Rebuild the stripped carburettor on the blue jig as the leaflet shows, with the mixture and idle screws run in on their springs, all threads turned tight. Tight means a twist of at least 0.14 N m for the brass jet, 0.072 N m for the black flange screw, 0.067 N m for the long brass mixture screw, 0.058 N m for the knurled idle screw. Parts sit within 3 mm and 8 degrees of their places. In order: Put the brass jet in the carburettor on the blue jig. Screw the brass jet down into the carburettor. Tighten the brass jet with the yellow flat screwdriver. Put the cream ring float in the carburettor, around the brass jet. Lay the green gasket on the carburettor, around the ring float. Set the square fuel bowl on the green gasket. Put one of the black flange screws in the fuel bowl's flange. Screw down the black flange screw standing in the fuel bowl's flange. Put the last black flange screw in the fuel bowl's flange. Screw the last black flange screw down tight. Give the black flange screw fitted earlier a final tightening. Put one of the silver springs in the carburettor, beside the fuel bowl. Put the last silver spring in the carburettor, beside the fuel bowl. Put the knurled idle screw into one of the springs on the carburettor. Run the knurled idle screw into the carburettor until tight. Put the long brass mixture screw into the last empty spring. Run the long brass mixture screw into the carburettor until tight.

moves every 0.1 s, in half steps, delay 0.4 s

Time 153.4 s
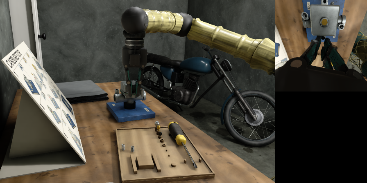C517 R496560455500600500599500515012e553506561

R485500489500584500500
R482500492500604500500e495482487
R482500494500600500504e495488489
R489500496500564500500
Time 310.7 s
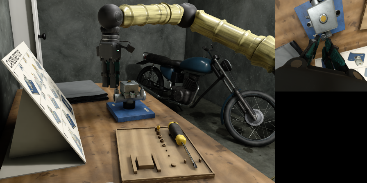C517 R474557471500600500472500404019e557495559

R521458476498520500500
R541470455500540500500
R556484435500558500500
R568498422500570498497
R575508416498576499500
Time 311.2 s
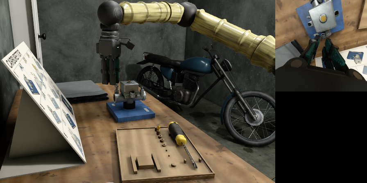C517 R474553471500600500471500404019e557494559

R576516414498578499500
R577524416500580498500
R577530416500580498500
R573538419498574499500
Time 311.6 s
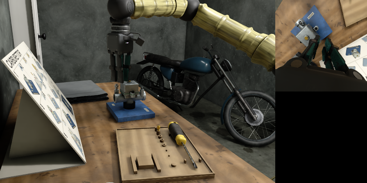C517 R486550458500600500436500423016e558486555

R568544424498570500500
R555550438498558499500
R542554453498544499500
R526550471500528498500
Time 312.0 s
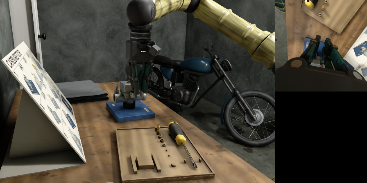C517 R502554440500600500404500472016e557477545

R513540485500514500500
R504522493
R502508500
hold
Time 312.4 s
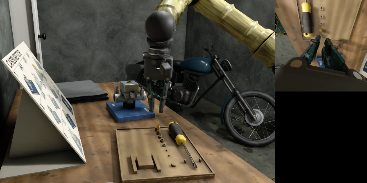C517 R515565426500600500401500516016e555471534

hold
R500512498
R500522498
R500522498500500498500
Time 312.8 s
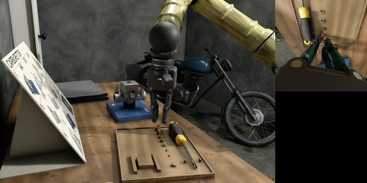C517 R517571424500600500402500522016e553471531

R500516500
R500508500
hold
hold
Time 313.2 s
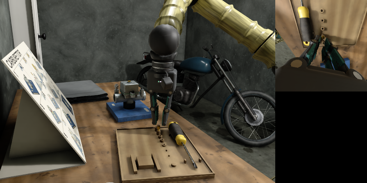C517 R517572424500600500402500522016e552472531

R500498500500500500484
hold
hold
hold
hold
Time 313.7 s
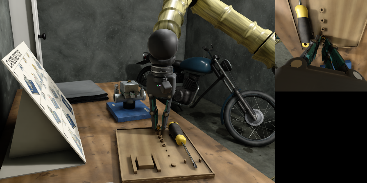C517 R516575424500600500402500522016e551473531

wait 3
R502480500
R501460504
R494448528500504500500
R489448556500508500500
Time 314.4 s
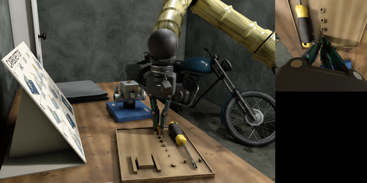C517 R516575424500600500402500522008e552473531

R485446582500512500500
R482444595500514500500
R481446599500514500500
R481450599502514500500
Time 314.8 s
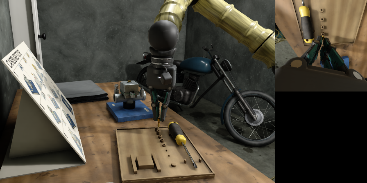C517 R516568426500600500403500523008e555471534

R481452599502516500500
R481456599502516500500
R483464591502514500500
R482476580502512500500
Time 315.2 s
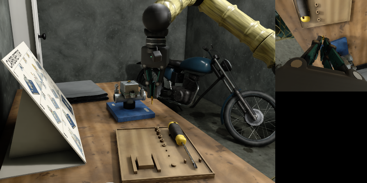C517 R512557446500600499405500532008e566471551

R487496557502508500500
R492512535502504500500
R495524515
R499528502
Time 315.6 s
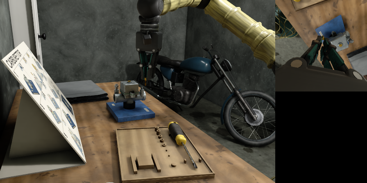C517 R508548465500600499409501541008e578473565

R500518498
hold
hold
R500498502500494500500
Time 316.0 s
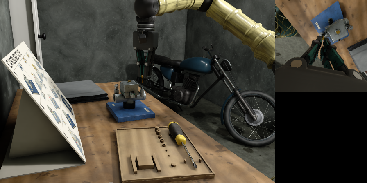C517 R506549476501600499411501546008e581477570

R500500502500488500500
R500504502500490500500
R500508500
R500510500e495510505
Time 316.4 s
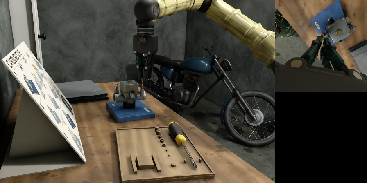C517 R506551476501600500411501546008e580477570

R500510500
R500508500
hold
hold
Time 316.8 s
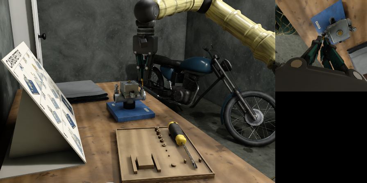C517 R506552477501600500409501540008e580478570

R500498500
R500492498
R500490498
hold
